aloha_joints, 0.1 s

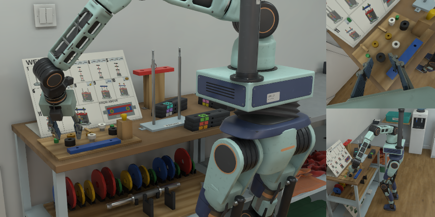R joints -71 67 -6 72 -36 56 129, 388 462 50, 47 -34 -82, -59 -81 0, 56. Torso joints 429. Base. Camera -869 950 502, 79 -55 -27, -57 -82 0
[-1.241, 1.176, -0.096, 1.253, -0.620, 0.980, 2.244, 0.40, 0.429, 0.000, 0.000, 0.000]

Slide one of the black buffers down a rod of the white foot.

[-1.233, 1.208, -0.104, 1.242, -0.624, 0.954, 2.250, 0.40, 0.429, 0.000, 0.000, 0.000]
